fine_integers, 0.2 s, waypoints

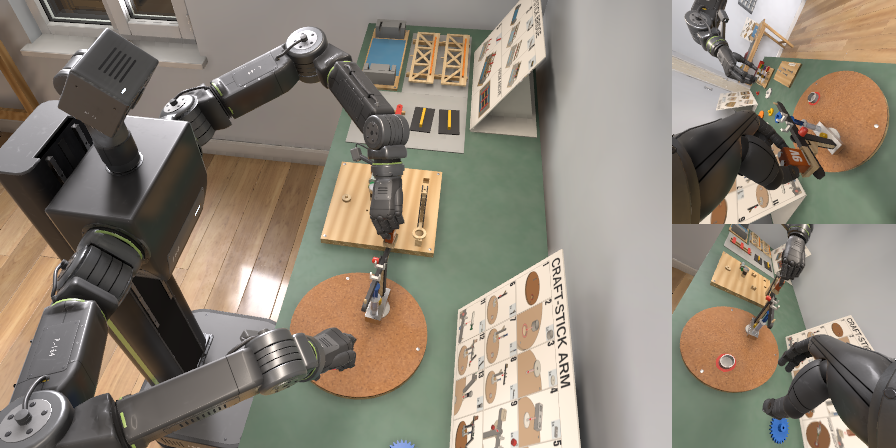R 478 -240 197, 0 0 -100, 56 83 0, 47, tips 13 10 104, 20 69 106, 5 69 105, -9 34 55, -18 33 50. L 538 73 181, 29 -5 -96, 14 99 -1, 12, tips 11 -22 104, 13 -53 104, 6 -38 52, -8 -36 47, -18 -35 43. Base. Camera 604 -599 1014, -16 62 -77, 98 20 -5
47791,-24027,19705,9135,30012,16,4652,1277,972,10444,2026,6890,10556,543,6879,10520,-851,3380,5542,-1793,3260,4998,53783,7345,18074,2013,28350,-418,1153,1130,-2160,10412,1278,-5347,10445,551,-3799,5237,-819,-3620,4707,-1840,-3498,4251,0,0,0

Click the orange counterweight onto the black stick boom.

47888,-24088,19685,9135,30014,14,4683,1266,982,10445,2023,6906,10557,540,6884,10517,-856,3385,5501,-1768,3261,4998,53889,7049,18489,2053,28390,-420,0,1830,-5859,8625,1954,-2034,8596,550,-3805,5236,-830,-3594,4694,-1814,-3500,4245,0,-11,0
